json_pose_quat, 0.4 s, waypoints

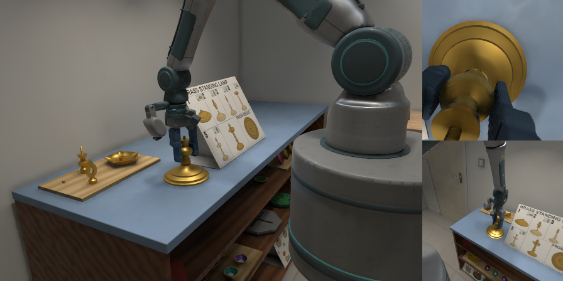R 568 33 75, 0 0 -100, 15 99 0, 47. Base. Camera -177 711 439, 64 -71 -30, -75 -66 -3
{"arm": {"position": [0.568, 0.033, 0.075], "rotation": [0.001, -0.076, -0.997, 0.000], "gripper": 0.047}, "base": [0.000, 0.000, 0.000]}

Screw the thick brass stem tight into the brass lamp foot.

{"arm": {"position": [0.585, 0.022, 0.074], "rotation": [-0.001, -0.491, -0.871, -0.005], "gripper": 0.044}}
